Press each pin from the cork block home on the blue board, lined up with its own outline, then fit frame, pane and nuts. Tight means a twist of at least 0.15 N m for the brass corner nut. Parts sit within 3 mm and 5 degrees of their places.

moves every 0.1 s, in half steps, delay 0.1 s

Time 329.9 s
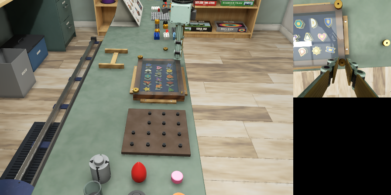C537 R539632512500600500539500592023e450493458

R500500500500580500500
R500500500500580500500
R500500500500580500500
R500500500501580498500
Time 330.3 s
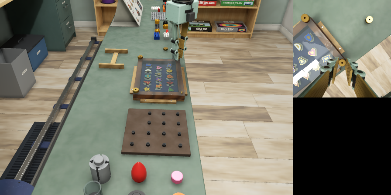C537 R539632512500600500585500552023e450493458

R500500500501580498500
R499500502500580500500
R499500502500580500500
R499500502501580498500
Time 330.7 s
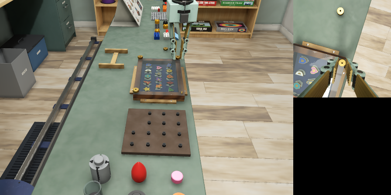C537 R539632512500600500600500493023e450493458

R500500500500582500500
R500500500500580500500
R500500500500570500510
R499500502501540498508
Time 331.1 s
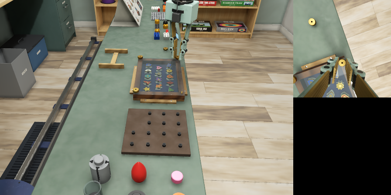C537 R539632512500600500578500437023e450493458

R499500502501512498500
R500500500
R501500498500490500500
R500498500500458500500
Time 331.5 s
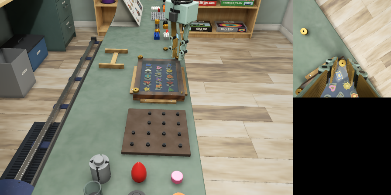C537 R539633512500600500571500429031e450492458

R502500501500430500500
R502500501500420500500
R500500500500420500500
R500500500500420500500
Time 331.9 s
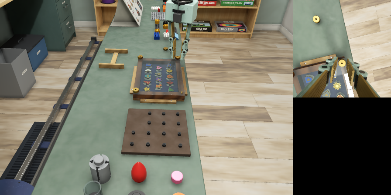C537 R539632513500600500596500473031e450492458

R500500500500420500500
R500500500500420500500
R500500500500420500500
R500500500500420500500
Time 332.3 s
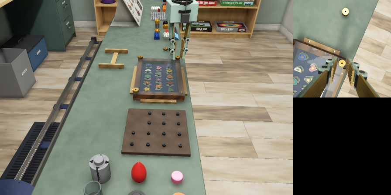C537 R539632513500600500594500534031e450492458

R500500500500420500500
R500500500500420500500
R500502500498420499500
R500500500498420499500
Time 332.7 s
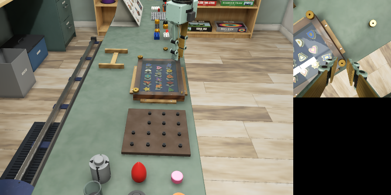C537 R539632513500600500557500582031e450492458

R500500500500420500500
R500500500500420500500
R500500500500420500500
R500500500500420500500
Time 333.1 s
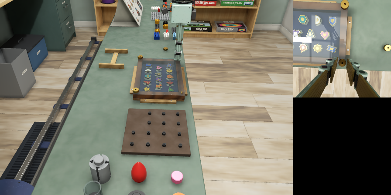C537 R539632513500600500499500600031e450492458

R500500500500420500500
R500500500500420500500
R500500500500420500500
R500500500500420500500
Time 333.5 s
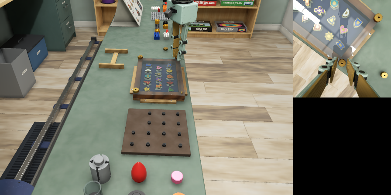C537 R539632513500600500441500581031e450492458

R500500500500420500500
R500500500500420500500
R500500500500420500500
R500500500500420500500
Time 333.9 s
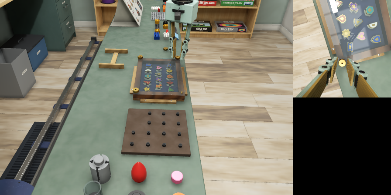C537 R539632513500600500405500532031e450492458

R500500500500420500500
R500500500500420500500
R500500500500420500500
R500500500500420500500
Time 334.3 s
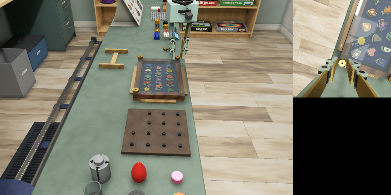C537 R539632513500600500404500471031e450493458

R500500500500420500500
R500500500500420500500
R500500500500420500500
R500500500500420500500
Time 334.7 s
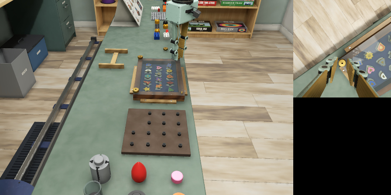C537 R539632513500600500439500421031e450493458

R500500500500420500500
R500500500500420500500
R500500500500420500500
R500500500500420500500
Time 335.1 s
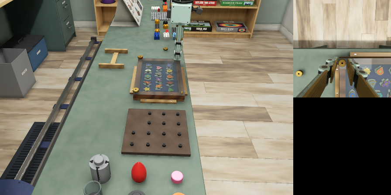C537 R539632513500600500497500400031e450493458

R500500500500436500500
R500500500500468500500
hold
hold
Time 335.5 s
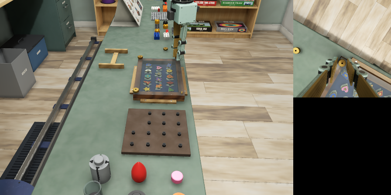C537 R539632513500600500534500406031e450493458

R500500500500502500487
hold
hold
hold
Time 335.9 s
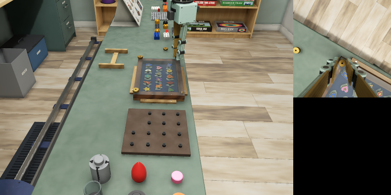C537 R539632513500600500533500406023e450493458

hold
hold
R500500500500504500492
R500500500500532500500
R500500500500564500500
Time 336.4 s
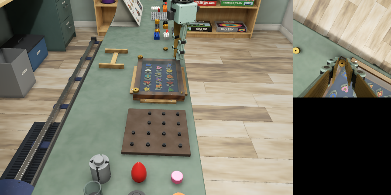C537 R539632513500600500529500404023e450493458

R500500500500578500500
R500500500500580500500
R500500500500580500500
R500500500500582500500
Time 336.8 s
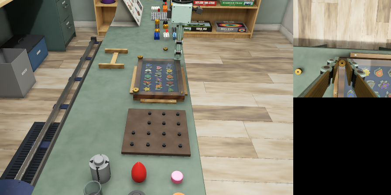C537 R539632513500600500471500404023e450493458

R500500500500582500500
R500500500500580500500
R500500500500580500500
R500500500500582500500
